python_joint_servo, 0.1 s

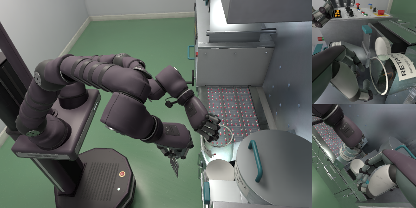R joints -24 39 -68 51 49 75 -53, 670 -383 1265, 0 0 -100, 93 38 0, 1, tips 15 34 139, 24 49 140, 5 51 141, -9 36 57, -22 35 52. L joints -9 82 79 55 -111 45 -39, 818 -239 1199, 81 1 -59, -1 100 0, 11, tips 16 -23 121, 16 -62 123, 6 -35 79, -9 -32 70, -22 -32 62. Torso joints 590. Camera 707 -741 1822, -14 70 -70, 99 11 -9
right.servo_j([-0.419, 0.683, -1.190, 0.889, 0.857, 1.313, -0.930])
right.gripper.move(0.001)
right.move_thumb(0.015, 0.034, 0.139)
right.move_index(0.024, 0.049, 0.140)
right.move_middle(0.005, 0.051, 0.141)
right.move_ring(-0.009, 0.036, 0.057)
right.move_little(-0.022, 0.035, 0.052)
left.servo_j([-0.157, 1.429, 1.371, 0.966, -1.938, 0.791, -0.675])
left.gripper.move(0.011)
left.move_thumb(0.016, -0.023, 0.121)
left.move_index(0.016, -0.062, 0.123)
left.move_middle(0.006, -0.035, 0.079)
left.move_ring(-0.009, -0.032, 0.070)
left.move_little(-0.022, -0.032, 0.062)
torso.move(0.590)

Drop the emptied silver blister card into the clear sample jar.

right.gripper.move(0.000)
right.move_thumb(0.017, 0.046, 0.136)
right.move_index(0.022, 0.042, 0.138)
right.move_middle(0.005, 0.046, 0.139)
right.move_little(-0.022, 0.035, 0.053)
left.servo_j([-0.147, 1.418, 1.375, 0.979, -1.932, 0.798, -0.675])
left.move_thumb(0.016, -0.023, 0.122)
left.move_middle(0.006, -0.035, 0.080)
left.move_ring(-0.009, -0.032, 0.069)
